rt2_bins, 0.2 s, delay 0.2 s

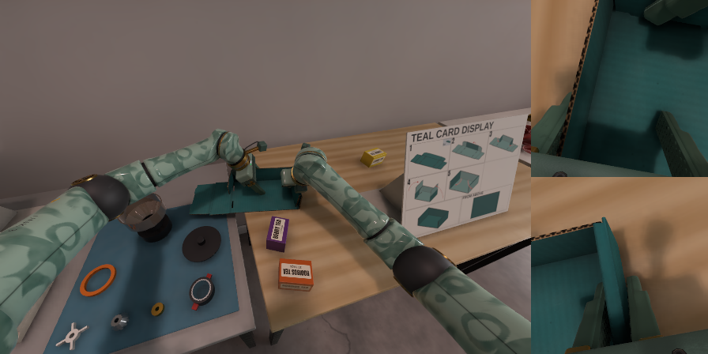R 647 -20 24, 53 12 -84, 22 -97 0, 16. L 639 97 23, 22 -45 -87, -97 -22 -13, 73. Base. Head 9 43. Camera 190 12 476, 72 11 -68, 15 -99 0

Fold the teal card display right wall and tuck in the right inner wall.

0 128 128 128 128 128 128 204 128 128 128 128 128 128 86 128 128 128 128 128
